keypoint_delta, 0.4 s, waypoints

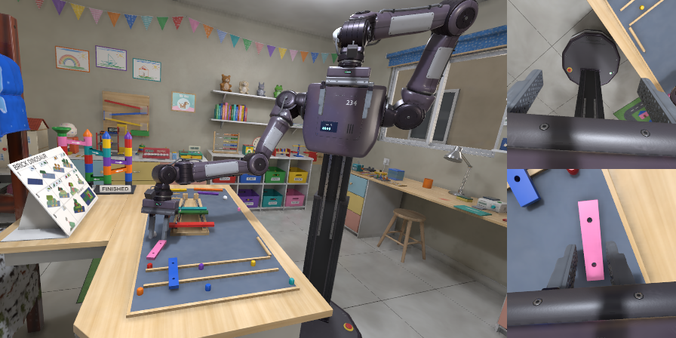R -286 419 773, 0 97 -25, -100 1 1, 33. L 253 -39 730, 0 100 0, -91 0 41, 110. Base. Camera 484, 2 20 98, 100 -10 0

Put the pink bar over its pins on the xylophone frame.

R500501499499501499499500498 L501500501499499500499499500 B500500500
